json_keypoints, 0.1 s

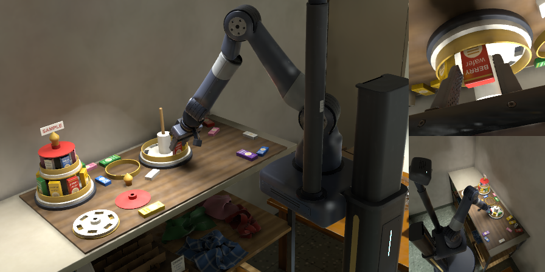R 533 240 86, 59 8 -81, -12 99 0, 44. Base. Camera -925 1080 890, 76 -50 -42, -57 -82 -6
{"arm": {"points": [462.5, 230.7, 182.4, 536.9, 208.1, 85.6, 529.1, 271.5, 85.9]}, "base": [0.0, 0.0, 0.000]}

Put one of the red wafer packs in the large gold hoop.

{"arm": {"points": [462.8, 230.8, 182.2, 537.4, 205.0, 85.3, 528.9, 274.4, 85.5]}, "base": [0.0, -0.2, 0.000]}
